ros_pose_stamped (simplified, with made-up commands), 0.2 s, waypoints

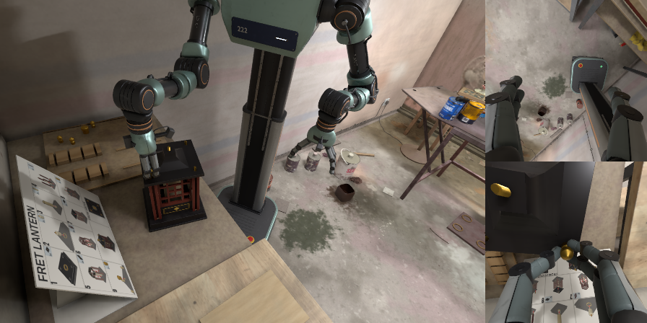R 602 -138 1095, 3 5 -100, 60 80 5, 5, tips 0 -14 145, 12 10 146, -12 6 146. L 270 287 1055, 0 0 -100, 0 -100 0, 126, tips 0 75 145, 12 -74 147, -12 -74 147. Base. Camera 1045 262 1669, -71 -21 -67, -37 92 11
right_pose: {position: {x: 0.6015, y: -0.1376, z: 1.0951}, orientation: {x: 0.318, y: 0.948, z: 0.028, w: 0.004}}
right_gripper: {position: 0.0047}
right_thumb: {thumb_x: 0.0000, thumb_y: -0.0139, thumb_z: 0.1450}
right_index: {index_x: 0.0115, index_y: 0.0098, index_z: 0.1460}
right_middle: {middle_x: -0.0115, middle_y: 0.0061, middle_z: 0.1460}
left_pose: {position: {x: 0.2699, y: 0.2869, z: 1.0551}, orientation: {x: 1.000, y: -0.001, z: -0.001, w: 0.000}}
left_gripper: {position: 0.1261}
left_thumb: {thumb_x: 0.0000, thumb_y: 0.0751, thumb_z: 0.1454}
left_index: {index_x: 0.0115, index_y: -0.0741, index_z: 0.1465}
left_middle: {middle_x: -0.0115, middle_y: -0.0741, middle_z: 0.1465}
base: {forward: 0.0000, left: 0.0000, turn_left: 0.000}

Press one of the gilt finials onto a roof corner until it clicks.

right_pose: {position: {x: 0.6015, y: -0.1376, z: 1.0902}, orientation: {x: 0.318, y: 0.948, z: 0.028, w: 0.004}}
right_gripper: {position: 0.0000}
right_thumb: {thumb_x: 0.0000, thumb_y: 0.0021, thumb_z: 0.1380}
right_index: {index_x: 0.0115, index_y: -0.0042, index_z: 0.1390}
right_middle: {middle_x: -0.0115, middle_y: -0.0029, middle_z: 0.1420}
left_pose: {position: {x: 0.2699, y: 0.2868, z: 1.0551}, orientation: {x: 1.000, y: -0.001, z: -0.001, w: -0.001}}
base: {forward: 0.0000, left: -0.0001, turn_left: 0.000}
